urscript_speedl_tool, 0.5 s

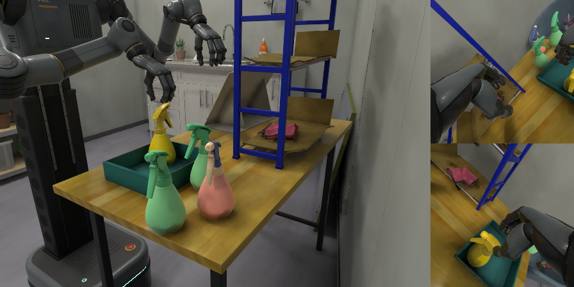R -179 184 964, 0 100 2, 92 1 -38, 39, tips 17 19 124, 26 75 124, 6 75 124, -15 75 121. L -29 88 1115, 4 100 -4, -66 6 75, 52, tips 17 -13 123, 27 -81 124, 6 -81 124, -16 -81 121. Base. Camera 413, 0 34 94, 100 1 0

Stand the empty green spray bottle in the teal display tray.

speedl(in_tool([-0.166, 0.081, -0.042, 0.47, 0.12, -0.11]), a=5) # right
rq_move(84) # right
set_thumb([0.000, -0.025, 0.000]) # right
set_index([0.002, 0.023, 0.000]) # right
set_middle([0.000, 0.023, 0.000]) # right
set_ring([-0.001, 0.026, 0.000]) # right
speedl(in_tool([0.000, 0.000, 0.000, 0.00, 0.00, 0.00]), a=5) # left
rq_move(117) # left
set_thumb([0.000, 0.000, 0.000]) # left
set_index([0.000, 0.000, 0.000]) # left
set_middle([0.000, 0.000, 0.000]) # left
set_ring([0.000, 0.000, 0.000]) # left
set_base([0.000, 0.000, 0.000])
